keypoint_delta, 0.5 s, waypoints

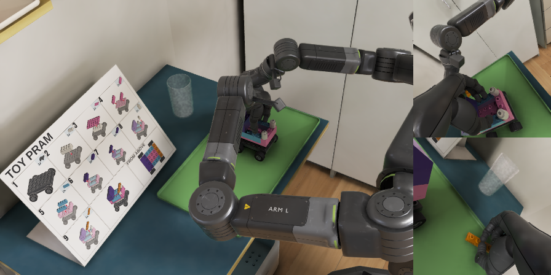R 42 1028 1133, -5 100 1, -98 -5 21, 0, tips 17 38 106, 19 54 107, 7 45 64, -10 42 57, -22 41 52. L 66 934 955, -1 100 0, -46 0 -89, 34, tips 15 -22 124, 23 -71 125, 6 -71 125, -10 -40 66, -21 -39 60. Base. Camera 1034, -6 71 70, 100 8 0

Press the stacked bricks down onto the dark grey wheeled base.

R500500500500501500500501500t501502499i500497498m500500501r500500501l500500500 L500498500499499494503500502t500501500i500501500m501497502r500500500l500501500 B500500500
